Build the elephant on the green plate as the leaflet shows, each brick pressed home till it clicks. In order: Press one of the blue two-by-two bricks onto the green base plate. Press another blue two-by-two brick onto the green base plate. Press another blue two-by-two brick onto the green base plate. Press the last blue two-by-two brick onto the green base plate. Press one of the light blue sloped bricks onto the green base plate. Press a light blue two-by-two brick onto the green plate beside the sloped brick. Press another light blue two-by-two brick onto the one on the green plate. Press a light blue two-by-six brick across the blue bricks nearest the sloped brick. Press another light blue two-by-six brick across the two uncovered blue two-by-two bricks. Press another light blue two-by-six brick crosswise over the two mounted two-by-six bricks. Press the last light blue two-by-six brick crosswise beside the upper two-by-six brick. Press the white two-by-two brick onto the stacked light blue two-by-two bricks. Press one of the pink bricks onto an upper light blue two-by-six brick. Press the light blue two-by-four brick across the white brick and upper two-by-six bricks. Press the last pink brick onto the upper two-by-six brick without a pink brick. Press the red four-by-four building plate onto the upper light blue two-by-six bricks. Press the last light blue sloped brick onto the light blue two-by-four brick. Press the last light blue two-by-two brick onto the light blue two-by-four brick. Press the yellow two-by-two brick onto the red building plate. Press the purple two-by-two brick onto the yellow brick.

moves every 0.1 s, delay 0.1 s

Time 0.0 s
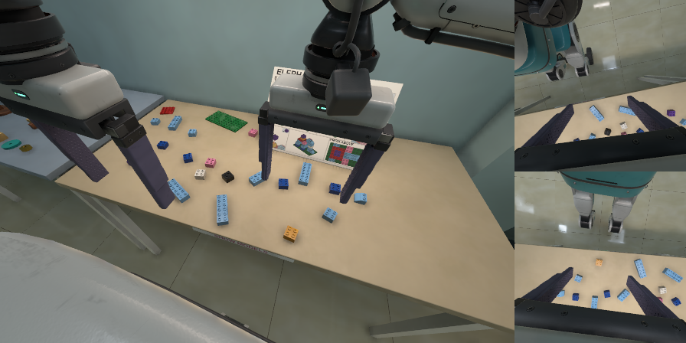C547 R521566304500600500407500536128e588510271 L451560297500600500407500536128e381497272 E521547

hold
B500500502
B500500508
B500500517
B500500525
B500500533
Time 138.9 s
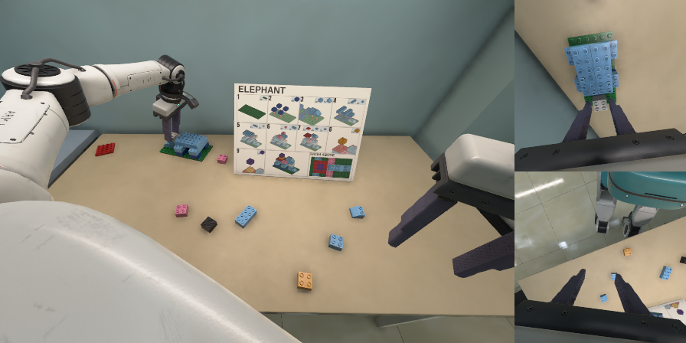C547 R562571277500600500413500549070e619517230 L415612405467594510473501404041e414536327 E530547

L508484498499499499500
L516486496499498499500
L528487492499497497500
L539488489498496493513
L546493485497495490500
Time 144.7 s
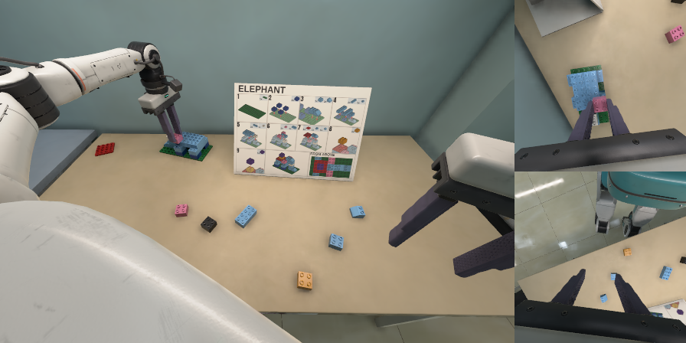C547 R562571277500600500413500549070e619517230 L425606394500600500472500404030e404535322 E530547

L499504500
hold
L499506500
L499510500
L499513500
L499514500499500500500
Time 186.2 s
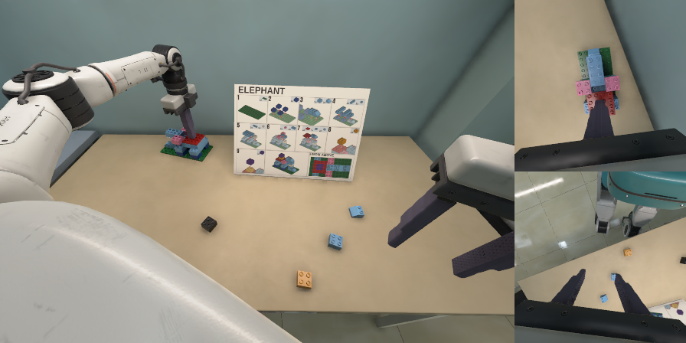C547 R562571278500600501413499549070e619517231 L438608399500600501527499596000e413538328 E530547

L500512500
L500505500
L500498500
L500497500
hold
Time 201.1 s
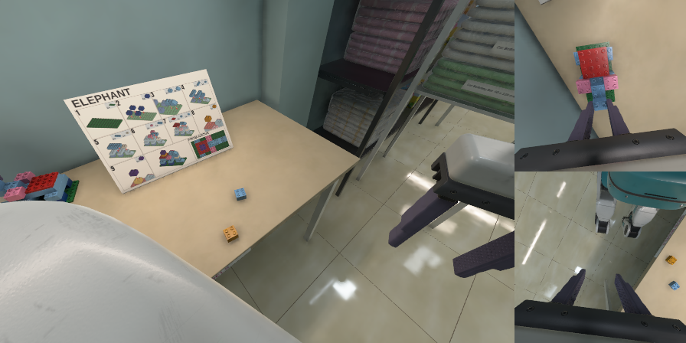C547 R562571277500600500413500549070e619517230 L317602332483598493540501408030e371537275 E530547

hold
hold
hold
hold
L500492500
L502486500
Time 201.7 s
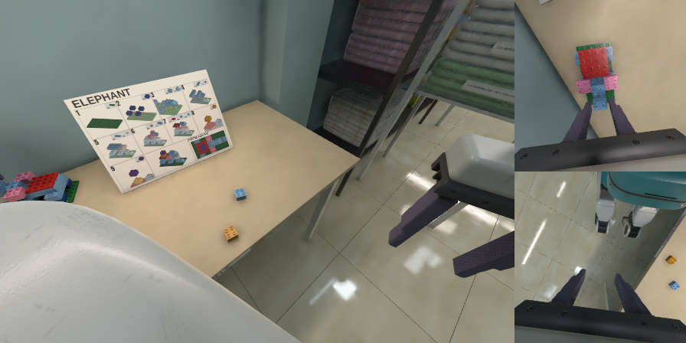C547 R562571277500600500413500549070e619517230 L317601332483598493540501408041e371537275 E530547

L509486499
L518490500
L530494501e496502482
L541496501e496503481
L548498502500501499500e497502483
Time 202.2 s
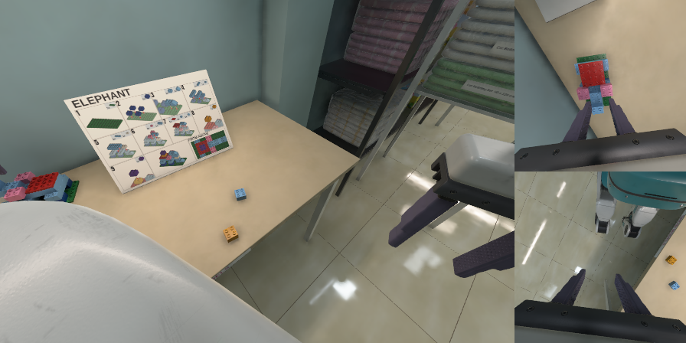C547 R562571277500600500413500549070e619517230 L329596333482598494540501408041e370537268 E530547

L552500502e499503488
L554501502e499503492
L554501502499501499500e500503496
L554502503
L554504503
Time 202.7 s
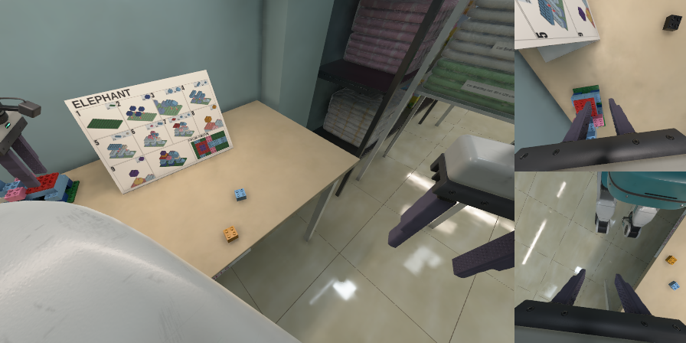C547 R562571277500600500413500549070e619517230 L355596334482598494538501408041e369538264 E530547

L554505503500501499500
L554505503e501502510
L553505504e502502515
L553506504e504502521
L553506504500501498500e505500523
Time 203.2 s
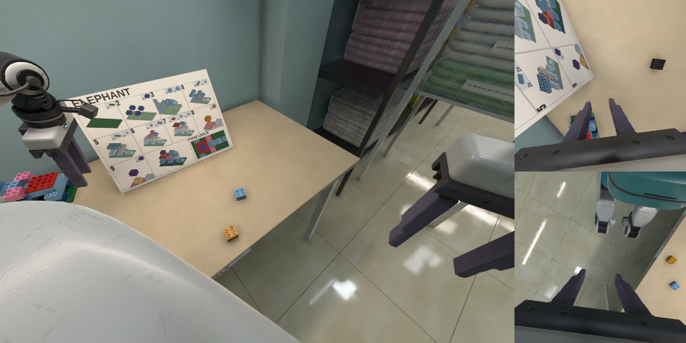C547 R562571277500600500413500549070e619517230 L384598336482598494538501407041e370537268 E530547

L553507504e506500525
L553507504500501499500
L552507503
L552507503500501499500
L552507503500501499513
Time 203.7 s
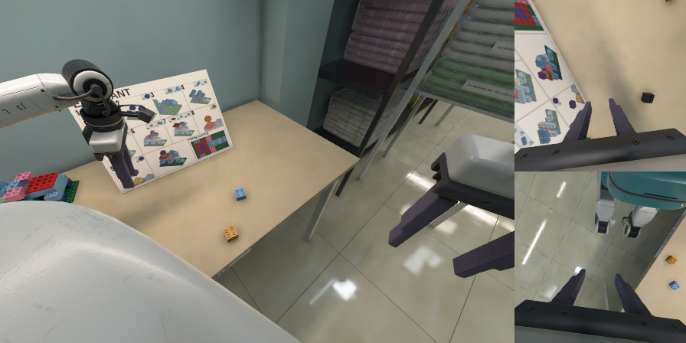C547 R562571277500600500413500549070e619517230 L413602338483598494536501407041e374537284 E530547

L553507504500501499500
L553507504
L552507504500501499500
L552506504
L553506503e534499537
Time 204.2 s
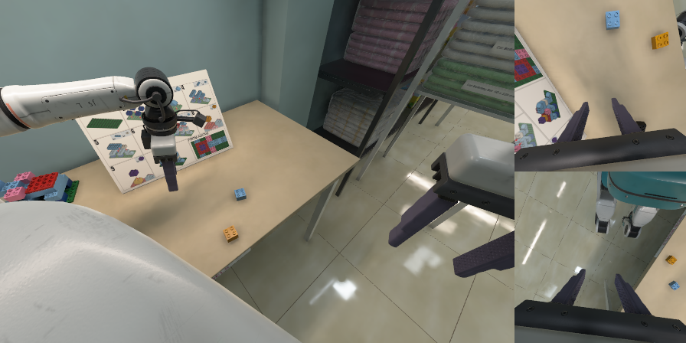C547 R562571277500600500413500549070e619517230 L442606340483598495534501406054e386537305 E530547

L553506503500501500500e538498536
L553505503e541499532
L552504503500501499500e542501528
L550504502
L548504502
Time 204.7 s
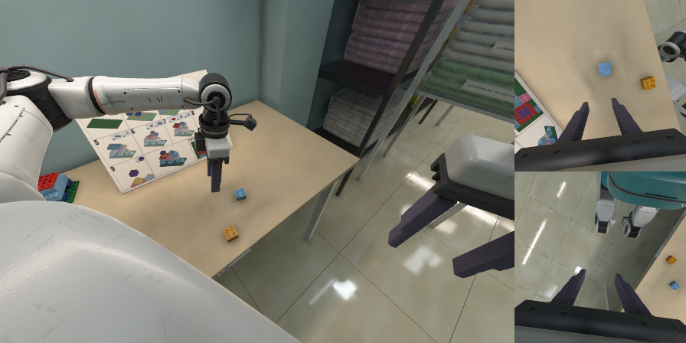C547 R562571277500600500413500549070e619517230 L470609342483598494533500406054e407537324 E530547

L542503502
L533503501
L520506500500501499500
L509509500
hold
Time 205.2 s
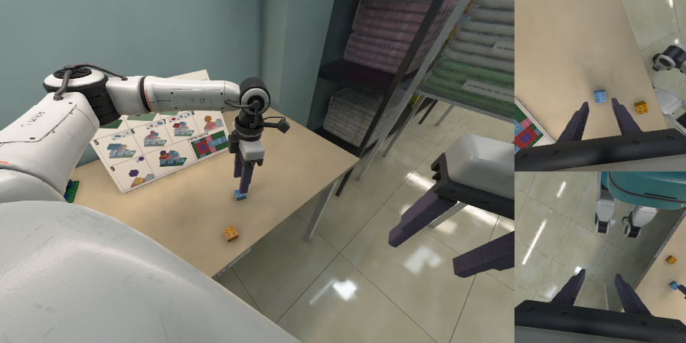C547 R562571277500600500413500549070e619517230 L488611343484598494532500405054e425539331 E530547

L501502501
hold
L500500500
L499502500500500500492
L499511500
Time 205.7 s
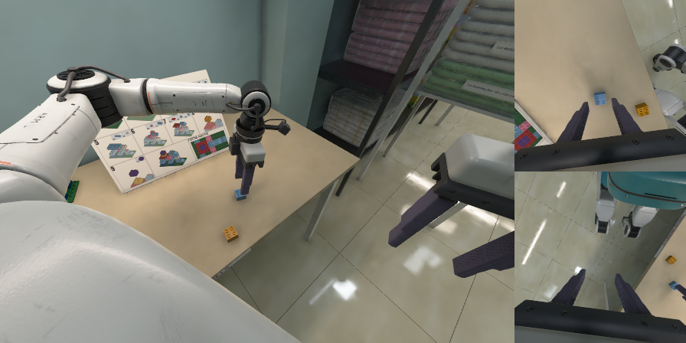C547 R562571277500600500413500549070e619517230 L488613343484599494532500405054e426539332 E530547

L499520500
L499523499
L500520500
L500514500
L500508500
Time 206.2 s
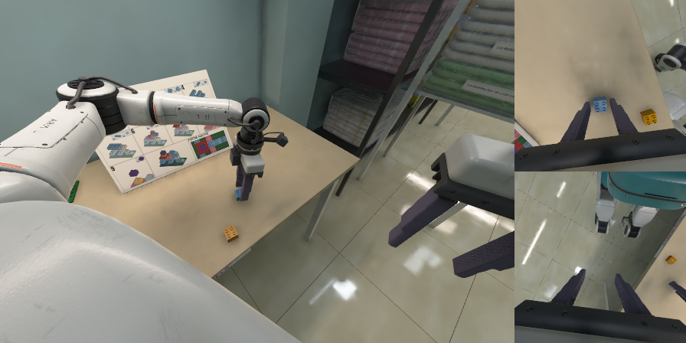C547 R562571277500600500413500549070e619517230 L488622343484598494532500405046e426543331 E530547

hold
L500501500500500500460
L500500500500500500460
L500500500500500500460
L500500500500500500460
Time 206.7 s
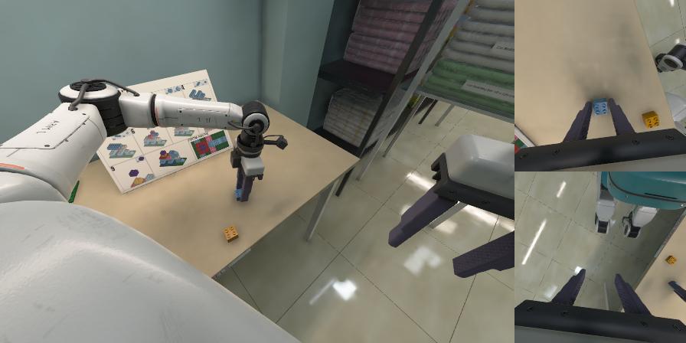C547 R562571277500600500413500549070e619517230 L488624343484599494532500405031e427544331 E530547

hold
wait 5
L500492500
L499485500
L494485500
L486487500
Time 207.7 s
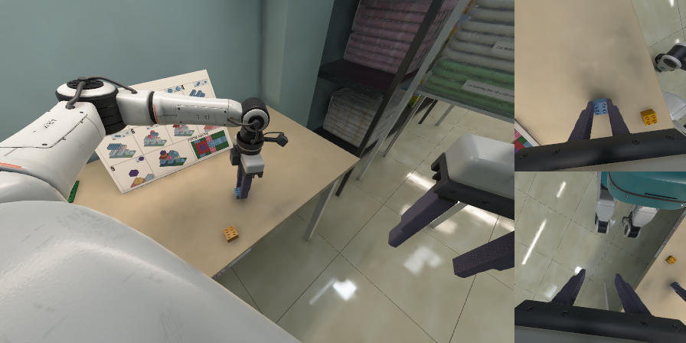C547 R562571277500600500413500549070e619517230 L488620343484599495532500405030e425542331 E530547

L474489499
L463491498e467492488
L454492498e458492482
L450492498e457493478
L448492498
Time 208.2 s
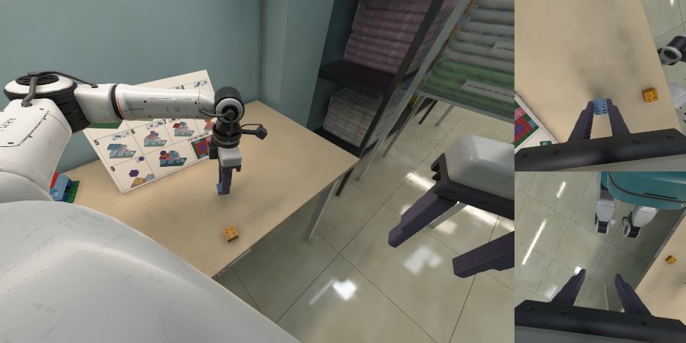C547 R562571277500600500413500549070e619517230 L472615342484599495532500405030e411539326 E530547

L448492498500499501500
L448492498
L448492498
L448492498
L448491498499499501500
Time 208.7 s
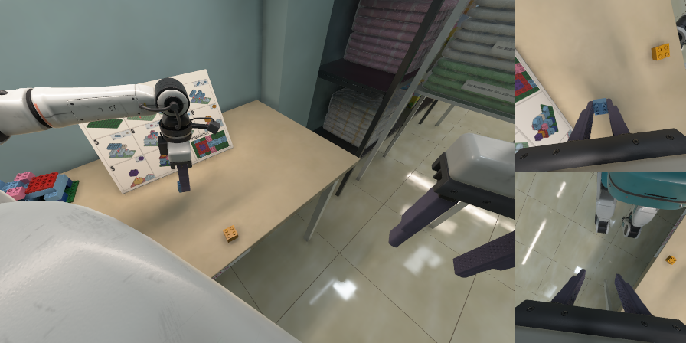C547 R562571277500600500413500549070e619517230 L441610341484599495533500406030e385537304 E530547

L448491498
L448492499500499501500
L448492499
L448492498
L448492498500499500500e487501468
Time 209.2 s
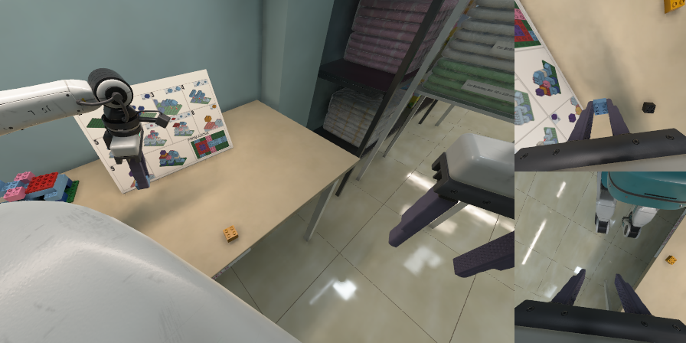C547 R562571277500600500413500549070e619517230 L412605340484599494534500406030e374536284 E530547

L448492498e490502471
L449491499500499501500e494503474
L449491499500499501500e495502478
L448492499500499501500e496501482
L448492498500498501500e497500484
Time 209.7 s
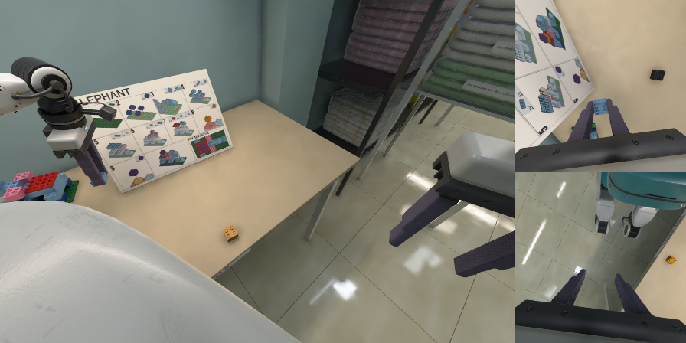C547 R562570277500600500413500549070e619517230 L387601339484599494536500407030e371537273 E530547

L448492498e498499489
L448491499e499500493
L448492499500499501500
L449492499
L449492498500499501500
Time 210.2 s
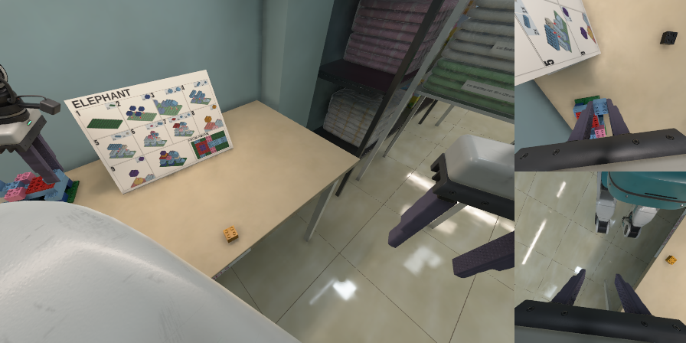C547 R562571277500600500413500549070e619517230 L358597337485599493538499408030e370538267 E530547

L449492499
L452493499501499501500
L457495499e502499512
L466497500e502502514
L475501501500500501500
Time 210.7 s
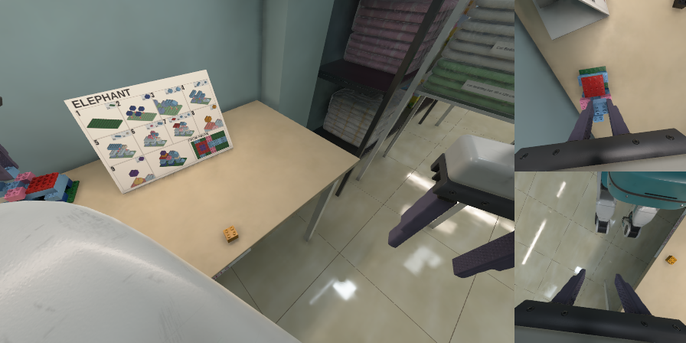C547 R562571277500600500413500549070e619517230 L331593336485599493540500408030e370536272 E530547

L486506501
L495511500
L500508501
hold
hold
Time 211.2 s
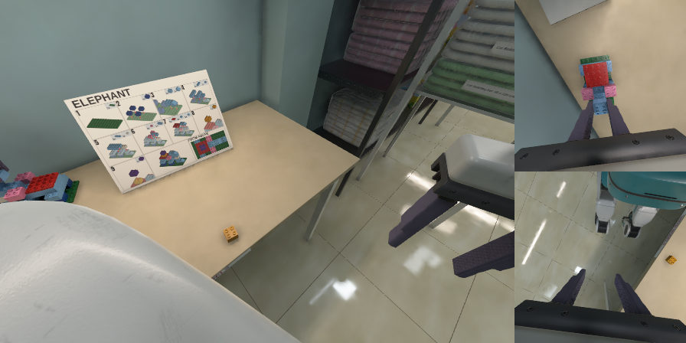C547 R562571277500600500413500549070e619517230 L324596336484598493540500408030e371536275 E530547

hold
hold
L501505500
L502509500500499500500
L501510500
L500508500
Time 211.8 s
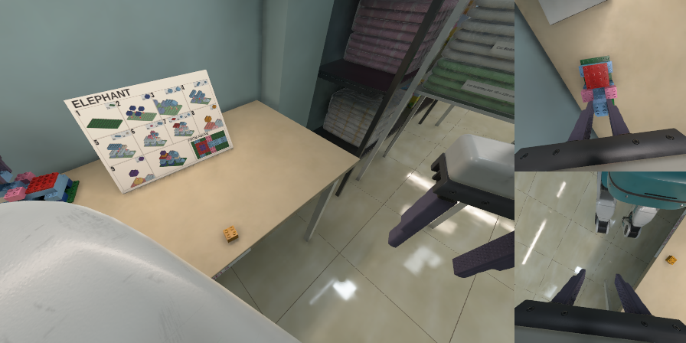C547 R562571277500600500413500549070e619517230 L325598336484598493541500409030e371536274 E530547

L500506500
L500505500
L499504500
L499503500
L499503500
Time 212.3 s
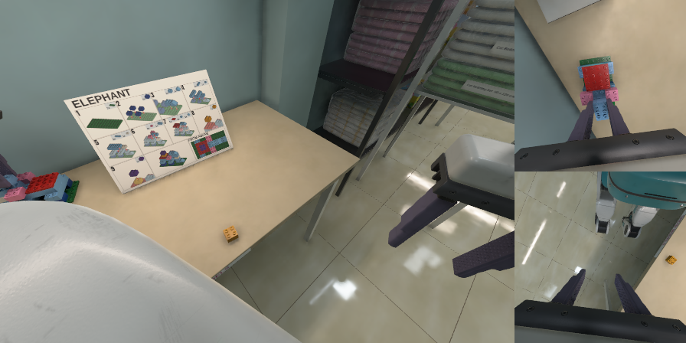C547 R562571277500600500413500549070e619517230 L325601336484599493541500409030e371537274 E530547

hold
L500501500
L500502500
L500505500
L500507500
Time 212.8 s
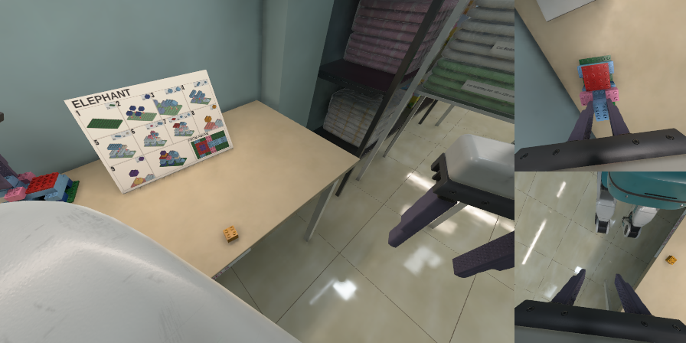C547 R562571277500600500413500549070e619517230 L324602336484598493541500409030e371537274 E530547

L500509500
L500510500499500499500
hold
hold
hold
L500505500
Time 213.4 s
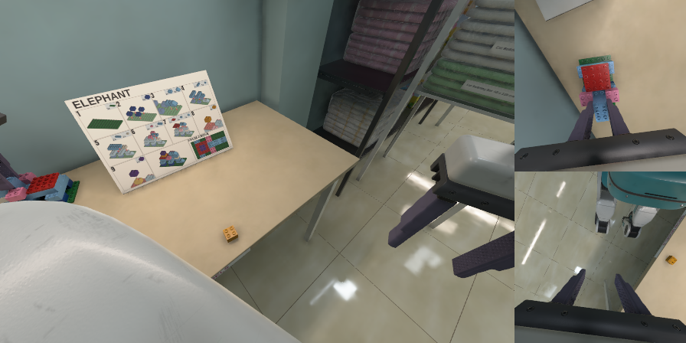C547 R562571277500600500413499549070e619517230 L324603336484598493541500409030e371537275 E530547

L500500500500500500511
hold
L500499499
hold
hold
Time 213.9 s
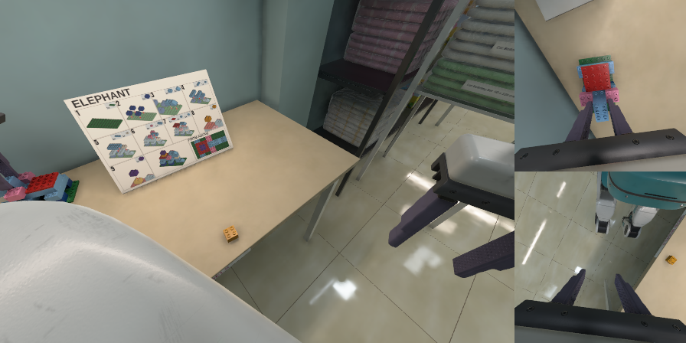C547 R562571277500600500413500549070e619517230 L324603336484598493541500409041e371537274 E530547

hold
L500494500
L501487500
L506484499
L512485496500501500500e497501490
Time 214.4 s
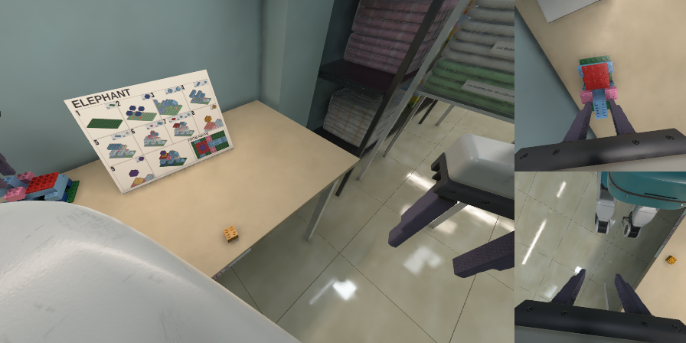C547 R562571277500600500413500549070e619517230 L326598336484598493541500409041e371536273 E530547

L523488493500502500500e496503481
L535491491500503500500e496502476
L543493489500503500500e497501475
L548494489500503499500
Re500501500 L551496490500504498500e499493481
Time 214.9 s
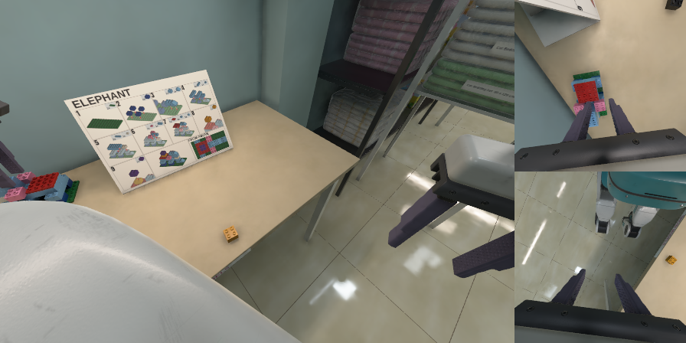C547 R562571277500600500413500549070e619517230 L342594331482598494536501407041e369537263 E530547

L551498491500504498500e500489486
L552499492499503499500e500487489
L552499492499503499500e500491494
L552500492500503498500
L552502493499503498500
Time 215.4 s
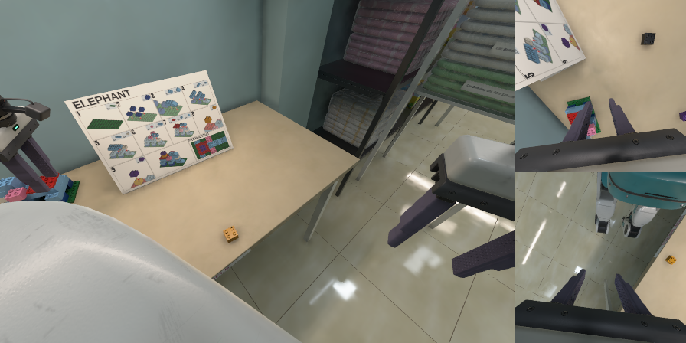C547 R562571277500600500413500549070e619517230 L372593326483598496529501404041e369532256 E530547

L552502494499503499500
L552502494500503499500
L551502494500503499500e501494515
L551503494499503499500
L552504494499503499500
